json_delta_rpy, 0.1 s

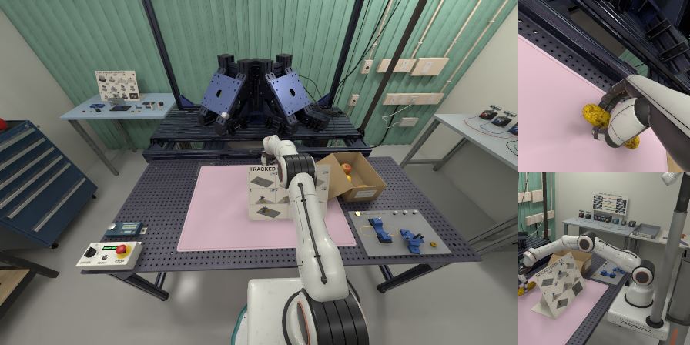R 861 85 37, -17 1 -99, 99 -2 -17, 42, tips 22 34 176, 33 97 177, 9 97 178, -14 58 85, -30 58 77. Base. Camera 25 155 848, 71 -2 -71, -3 -100 0

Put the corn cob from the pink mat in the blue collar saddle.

{"arm": {"grip": 0.20, "ring": {"ring_x": 0.1, "ring_y": 0.6, "ring_z": -2.2}, "little": {"little_x": -0.5, "little_y": 0.7, "little_z": -1.8}}}
